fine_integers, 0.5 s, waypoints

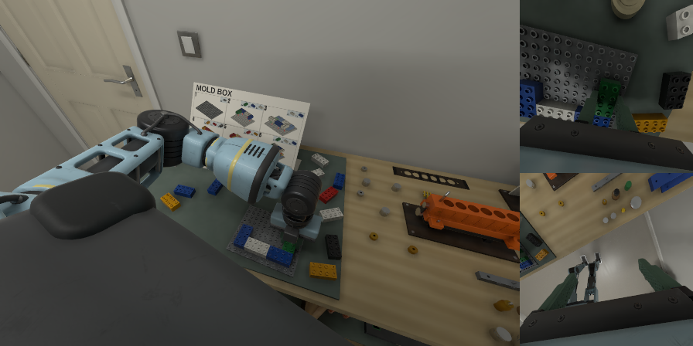R 367 -330 330, 0 0 -100, 0 -100 0, 110. L 396 118 35, 1 0 -100, 18 -98 0, 30. Base. Head 33 45. Camera 126 44 565, 59 38 -71, 54 -84 0
36683,-33037,33044,-31394,-9,-37,11000,39605,11816,3531,31282,2867,82,3032,0,0,0,5763,7866

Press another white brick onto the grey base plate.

36798,-33029,33178,-31393,-8,-54,11000,39614,11822,3531,31243,2860,-39,4132,22,-10,-2,5758,7866
